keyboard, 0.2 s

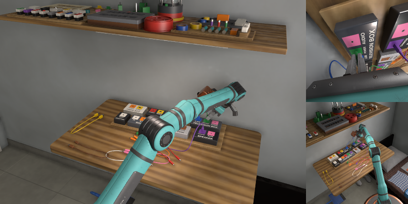R 323 790 1271, -50 84 21, -36 1 -93, 7. Base. Camera 864, 0 48 88, 100 -1 0

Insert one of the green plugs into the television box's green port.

> d2 r7 s1 j1 x7
